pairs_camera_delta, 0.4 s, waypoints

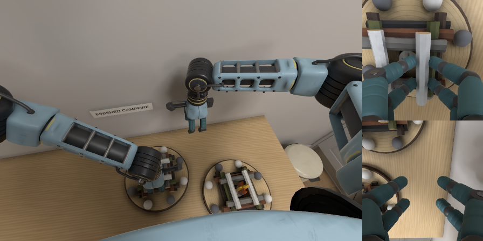R 45 10 600, 0 55 83, -17 -82 54, 40, tips 19 -28 131, 19 28 131, -19 28 131, -19 -28 131. L -89 208 588, -2 48 88, 18 87 -47, 13, tips 18 14 130, 19 -15 130, -19 -15 131, -19 14 131. Base. Camera 1463, 0 -55 -84

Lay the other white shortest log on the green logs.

R: position x=+0 y=+0 z=+0 grip=-1 thumb thumb_x=+0 thumb_y=+0 thumb_z=+0 index index_x=+0 index_y=+0 index_z=+0 middle middle_x=+0 middle_y=+0 middle_z=+0 ring ring_x=+0 ring_y=+0 ring_z=+0 | L: position x=+0 y=+5 z=+8 rotation rx=+0.0 ry=-0.5 rz=-0.1 grip=-12 thumb thumb_x=+0 thumb_y=-9 thumb_z=-3 index index_x=+0 index_y=+14 index_z=-6 middle middle_x=+0 middle_y=+16 middle_z=-6 ring ring_x=+0 ring_y=-16 ring_z=-7 | base forward=+0 left=+0 turn_left=+0.0
